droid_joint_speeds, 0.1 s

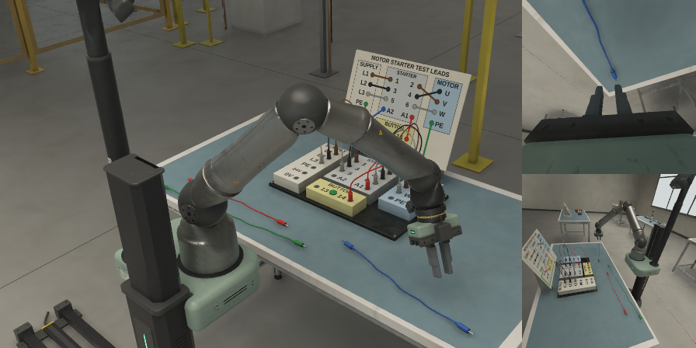R joints 77 39 38 105 -65 52 -69, 340 -465 966, -17 -39 -91, 92 -38 -1, 20. Torso joints 565. Base. Camera -710 -1002 1888, 60 63 -49, 70 -71 -7

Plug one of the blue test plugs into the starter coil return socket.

[-0.19, 0.10, -0.35, 0.20, -0.86, -0.34, 0.34, 0.82, 0.000, 0.000, 0.000, 0.00]
